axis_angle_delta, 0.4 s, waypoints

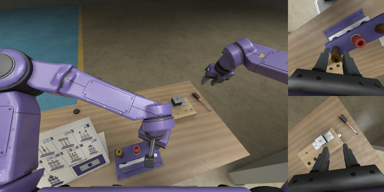R 546 -331 313, 34 -6 -94, -17 -98 0, 38. L 265 -34 246, 0 0 -100, 40 92 0, 38. Base. Head 0 50. Camera 127 0 701, 64 0 -77, 0 -100 0

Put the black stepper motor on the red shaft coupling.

right position: 0.0 0.0 0.0
left position: 0.0 0.0 7.4
base: 0.0 0.0 0.0
